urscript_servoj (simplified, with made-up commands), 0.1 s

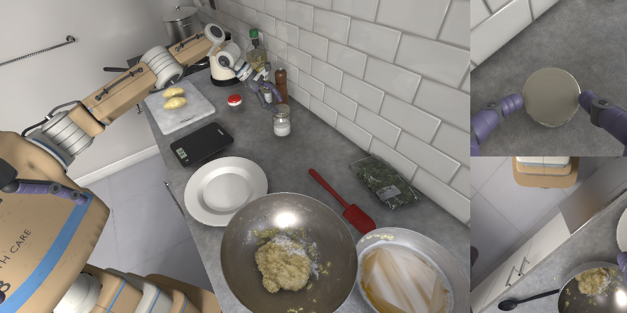R joints 156 -17 -137 57 59 96 -165, 282 35 368, 0 0 -100, 0 100 0, 126, tips 0 -74 146, 0 74 147. L joints 112 53 115 28 74 4 -83, 448 722 125, 64 1 -77, 2 -100 0, 51, tips 0 36 146, 0 -32 146. Torso joints 515. Camera 640 -10 649, -35 62 -70, 93 32 -17
right: servoj([2.7224, -0.2999, -2.3826, 0.9963, 1.0364, 1.6832, -2.8791])
right: rq_move(0)
right: set_thumb([0.000, -0.074, 0.146])
right: set_index([0.000, 0.074, 0.147])
left: servoj([1.9626, 0.9163, 2.0157, 0.4948, 1.2956, 0.0702, -1.4460])
left: rq_move(152)
left: set_thumb([0.000, 0.036, 0.146])
left: set_index([0.000, -0.032, 0.146])
set_torso([0.515])

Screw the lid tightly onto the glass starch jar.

right: servoj([2.7211, -0.2989, -2.3847, 0.9961, 1.0378, 1.6827, -2.8800])
left: servoj([2.0030, 0.7232, 1.8675, 0.8317, 1.2591, -0.0770, -1.4595])
left: rq_move(106)
left: set_thumb([0.000, 0.045, 0.146])
left: set_index([0.000, -0.045, 0.147])
